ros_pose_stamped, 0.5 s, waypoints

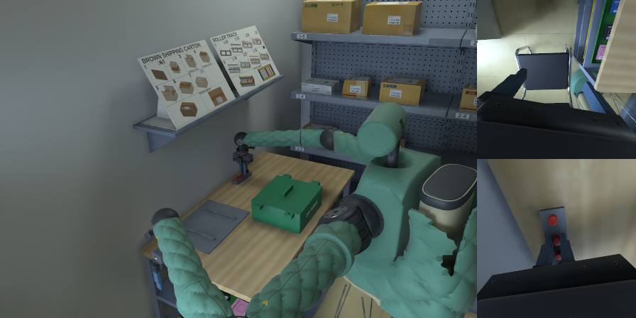R 1021 -296 37, 0 0 -100, -98 -21 0, 14. L 474 606 223, 0 0 -100, 0 -100 0, 110. Base. Camera -370 1120 1103, 64 -63 -44, -72 -69 -5
right_pose: {position: {x: 1.0212, y: -0.2956, z: 0.0371}, orientation: {x: 0.778, y: -0.629, z: 0.001, w: 0.002}}
right_gripper: {position: 0.0142}
left_pose: {position: {x: 0.4739, y: 0.6056, z: 0.2227}, orientation: {x: 1.000, y: 0.000, z: -0.001, w: 0.001}}
left_gripper: {position: 0.1100}
base: {forward: 0.0000, left: 0.0000, turn_left: 0.000}

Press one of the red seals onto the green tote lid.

right_pose: {position: {x: 1.0124, y: -0.2959, z: 0.1495}, orientation: {x: 0.778, y: -0.629, z: 0.001, w: 0.002}}
right_gripper: {position: 0.0072}
left_pose: {position: {x: 0.4737, y: 0.6058, z: 0.2227}, orientation: {x: 1.000, y: 0.000, z: -0.001, w: 0.000}}
